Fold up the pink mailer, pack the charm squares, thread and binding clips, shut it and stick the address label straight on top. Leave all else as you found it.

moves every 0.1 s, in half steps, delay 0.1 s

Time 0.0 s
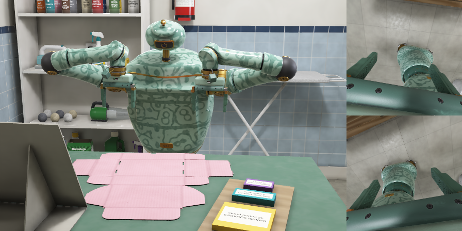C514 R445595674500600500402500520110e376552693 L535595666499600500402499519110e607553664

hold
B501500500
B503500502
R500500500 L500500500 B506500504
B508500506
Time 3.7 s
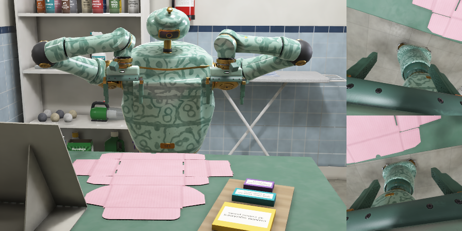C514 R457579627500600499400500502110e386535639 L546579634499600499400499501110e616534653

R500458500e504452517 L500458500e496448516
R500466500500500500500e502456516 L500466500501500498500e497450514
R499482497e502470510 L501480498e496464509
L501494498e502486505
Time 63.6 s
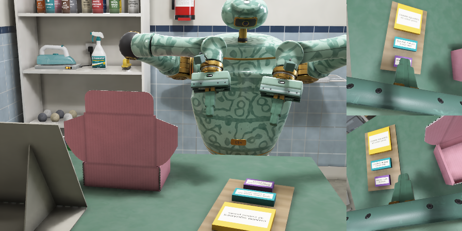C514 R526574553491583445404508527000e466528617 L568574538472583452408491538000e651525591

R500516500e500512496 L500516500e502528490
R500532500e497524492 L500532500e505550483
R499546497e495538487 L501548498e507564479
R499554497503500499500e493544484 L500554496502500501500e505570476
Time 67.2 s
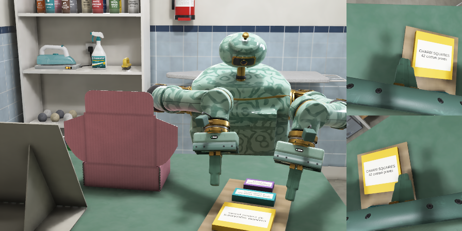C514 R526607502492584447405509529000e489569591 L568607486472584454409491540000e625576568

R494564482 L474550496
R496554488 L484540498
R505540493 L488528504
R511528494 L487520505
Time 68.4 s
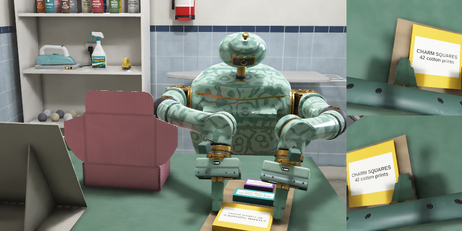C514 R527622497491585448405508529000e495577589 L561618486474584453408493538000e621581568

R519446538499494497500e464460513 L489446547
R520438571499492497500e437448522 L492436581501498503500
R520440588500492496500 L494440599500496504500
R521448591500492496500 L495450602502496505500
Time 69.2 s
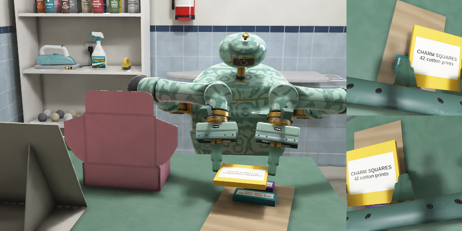C514 R529604529494584446403507521000e472560599 L564601520479584450405493529000e643565573

R522484604502490494500 L497484618502496505500
R522484604502490494500 L497484618503496503500
R520484603502488496500 L495484617503496503500
R520486603502488496500 L495484617504498506500
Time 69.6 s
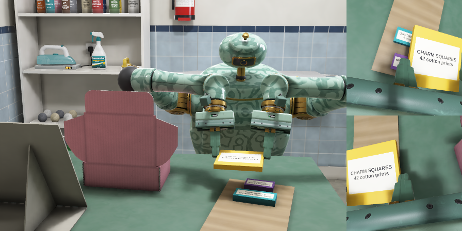C514 R530602550497584446402507517000e464553606 L565598543482584449403493524000e648556577

R522486604502488494500 L498484616504498506500
R522486598502490494500 L499484608502496505500
R517490563 L494490571
R513496525
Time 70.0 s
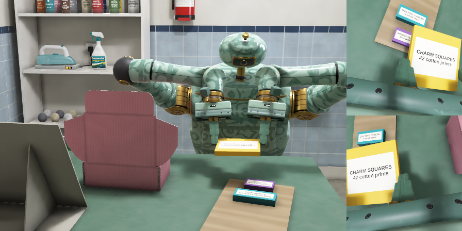C514 R532599568499584446401507512000e461547612 L567595563483584448402493520000e648546582

R512500503502496496500 L489500506
R513498501
hold
hold
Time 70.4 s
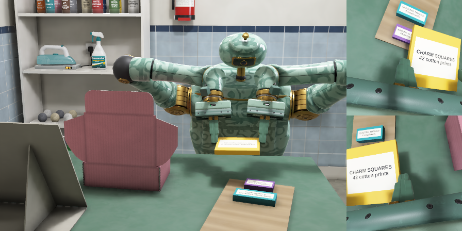C514 R532599568499584446401507512000e461547612 L567596563483584449402493520000e648546582

hold
hold
B501495500
B502486499
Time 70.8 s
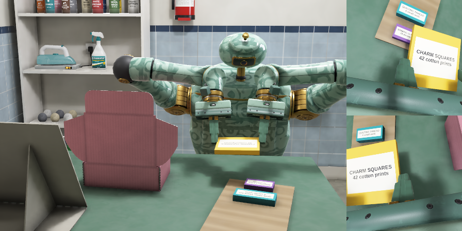C514 R531599568499585447401507512000e460547612 L567596563483584449402493520000e647546582

B502474499
B503463498
B505453498
B506445498
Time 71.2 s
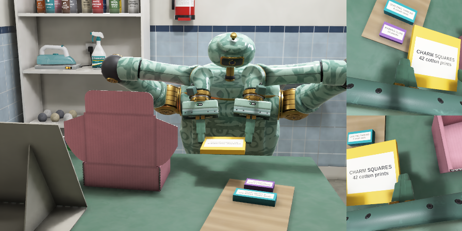C514 R516599569499585447401507513000e445547614 L551596564483584449402493521000e632546583

B506439498
B506435497
B506433497
B507433497
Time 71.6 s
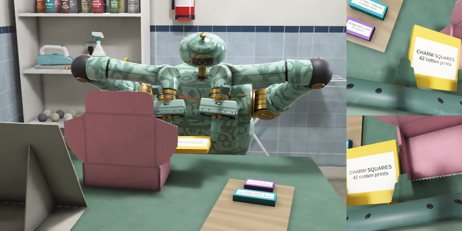C514 R488600572499585447401507513000e418547617 L523596566483584449403493521000e604546584

B507435497
B506440498
B505447498
B504455498
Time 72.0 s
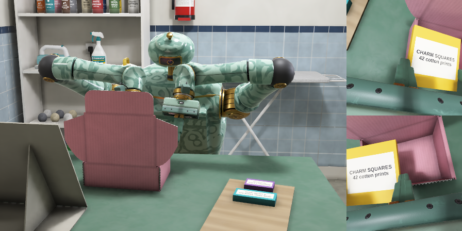C514 R461600574498585447401507514000e392547620 L496596568482584449403493522000e578546586

B503465498
B502476499
B501488499
hold
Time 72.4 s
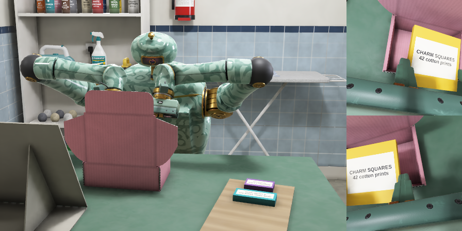C514 R449600575498585447401507514000e380547621 L485596569482584449403493522000e567546587

hold
hold
hold
hold
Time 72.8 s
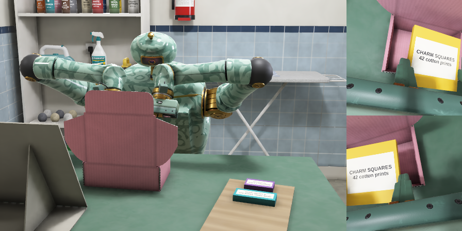C514 R450600575498585447401507515000e380547621 L485596569482584449403493522000e566546587

hold
R510498472507490494500 L488502482507496503500
R505504446514484493500 L486512462515492500500
R504528448517486490500 L484534461520492499500
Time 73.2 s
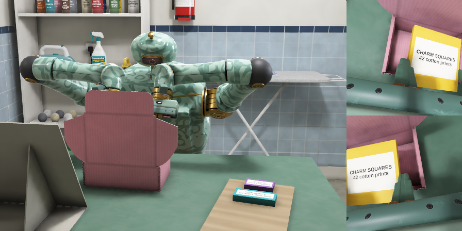C514 R449600570501587452401507511000e380551619 L485597565485587453402493518000e565548585

R507548466517490490500 L486554477522496500500
R512558486516494492500 L489564491519500501500
R513562495516496493500 L490570498516502502500
R512558496509498493500 L489562500512502503500
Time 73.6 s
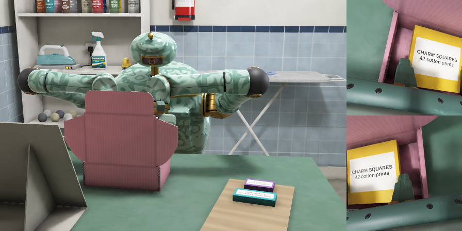C514 R449613565505593464401508509000e380560614 L484610560488593465401493514000e563556581

R512548496 L487548501
R512536498 L488536502
R513526499 L488528504
R513520499 L488522504
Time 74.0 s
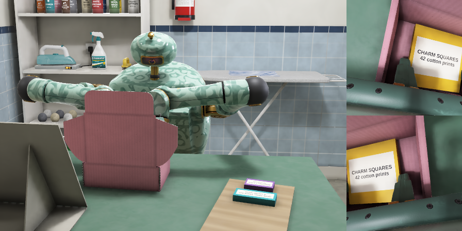C514 R448621564505593465401509509000e379565613 L484619559489593466401493514000e562561579

R513514499 L488514502
L488508504
R514502502
hold
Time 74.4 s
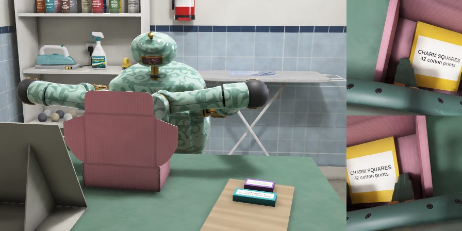C514 R448623563505593464401509509000e379566612 L484621559489593466401493514000e562562578

hold
R505500504 L498500504
R495496507 L508496501
R491474505 L512474498
R488450502503500499500 L511448494
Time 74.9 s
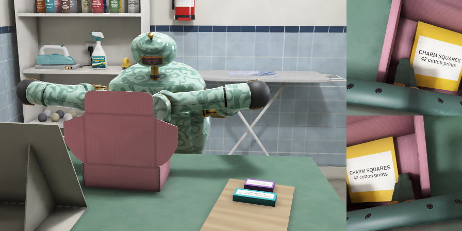C514 R447621564507593465401511508000e378566614 L485619559487594467401492515000e565562579

R489430491509504499500 L504432480508506501500
R488426482513510499500 L504428465516510498510
R489440489511508500500 L521426476512516487507
R490456502506504502500 L540430497505524478515
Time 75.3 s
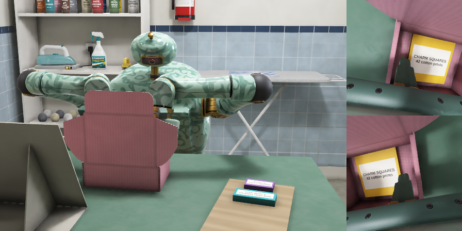C514 R445608561506596472401510514000e380558615 L488604554488596475403493521010e566556581

R491462511503502503500 L549452507503542477500
R488468513503502503510 L552480504503556482509
R483474510503500503506 L553500498505564487500e545536501
R475478509502500505505 L552502495506566490510e541542500
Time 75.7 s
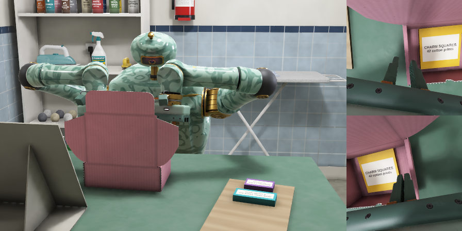C514 R442601563503596473401507515002e379553618 L498598555492598480417504556025e572557583

R469482511 L556502491506566490500e540542502
R468488510501502503507 L563504483506566490508e539538505
R466492510503502503500 L573508465506562490500
R466490508501500503503 L580506448504558491507
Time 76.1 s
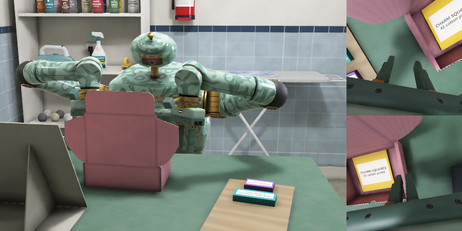C514 R435598565501597475401505516008e376552622 L512599550491599489453506588043e580565585

R466492510501500503500 L583510439504552491500
R464492509501502503503 L585512431504548491507
R464492509501502503500 L585512429504546491500
R466492510501500503503 L585510429503546493507
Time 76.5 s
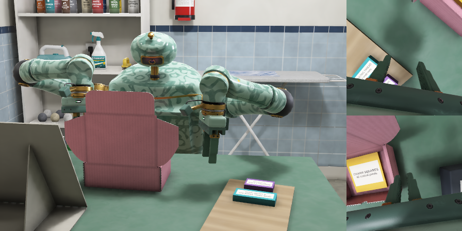C514 R428596567499597475401503516014e372552626 L530601536494600495488504599057e584571585

R466492510502500505500 L584510428503546493500
R466492508502500505503 L584510428504544491507
R466492508 L584510428504544491500
R468492509 L579510433501542492500
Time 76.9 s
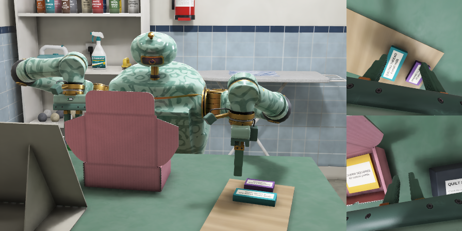C514 R420595568497597476401501516020e369553629 L548604521497600500522500598071e580575582

R480494507 L550506458500528494500
R492498503501502503500
hold
R501498503500500500500 L500498500
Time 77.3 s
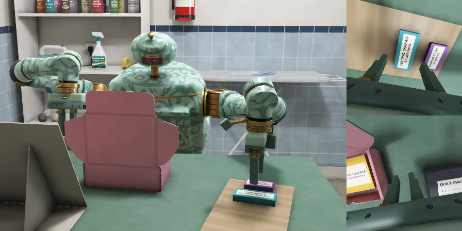C514 R418595569496597477401500517020e367553631 L554605516500600501534499594071e576576580

hold
L499502502
L495522507498498499500e515510506
L492544508498496499500
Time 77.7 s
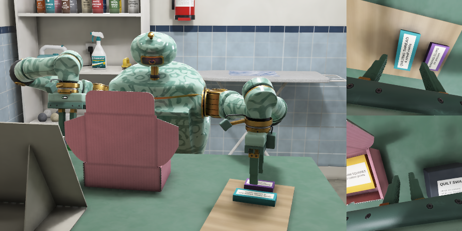C514 R418594569496597477401500517020e367553631 L554607516500600500533500594071e577577581

L495552507
L496546505499498502500
L498538504499498502500
L501532503
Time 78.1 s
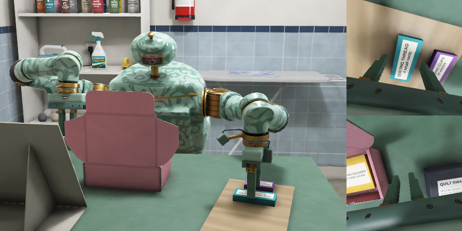C514 R418594569496597477401500517020e367553631 L553617517500600499531501595071e580583582

L499520502
L499506502
hold
L501498503500500500472
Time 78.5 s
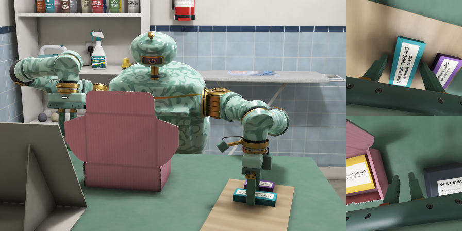C514 R418594569496597477401500517020e367553631 L553619517500600499531501595071e581584582

hold
L500498500
hold
hold
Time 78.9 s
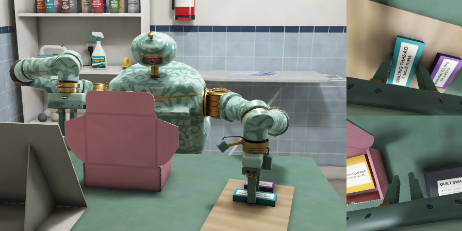C514 R418594569496597477401500517020e367553631 L553620517500600500531500595049e580584582

L499498502500500500492
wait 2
L501474503
L498448504500498500500
R499498502 L489424511498492499500
L476414522498482499500
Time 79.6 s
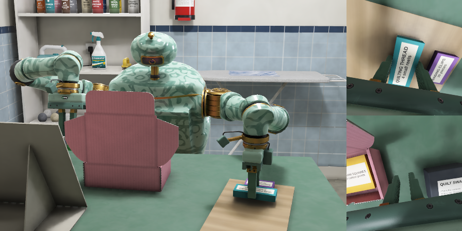C514 R418594569496597477401500517020e367553631 L553613518500600500530500595049e580579582

L458424539500470500500
L444444552500462500500
L434470561500454500500
L427488567502450501500
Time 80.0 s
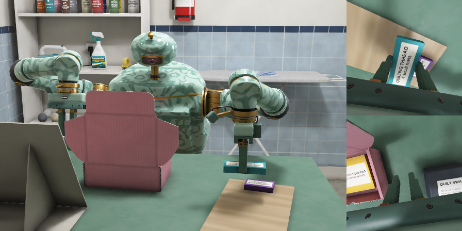C514 R418594569496597477401500517020e367553631 L543599526501600498507502600049e581568584

L423496570501448503500
L423496570501446503500
L425498571501446503500
L423498570502448501500
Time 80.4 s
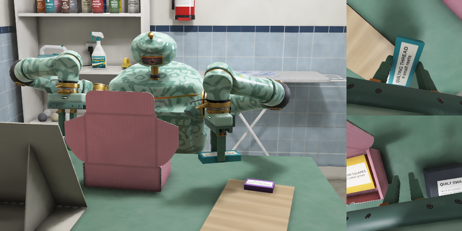C514 R418594569496597477401500517020e367553631 L527598540501600499469501595049e580561586

L421498567500448500500
L417498561500448500500
L410498550499452502500
L405498536501456503500
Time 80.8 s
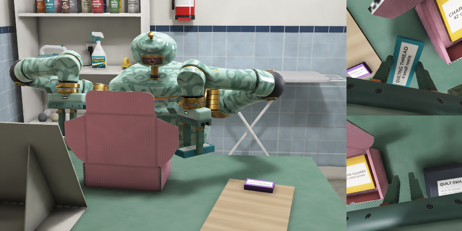C514 R418594569496597477401500517020e367553631 L510598553501600499436501577049e572553585

L401498524501458503500
L398498516499460502500
L398500512497462501500
L398500512499462502500
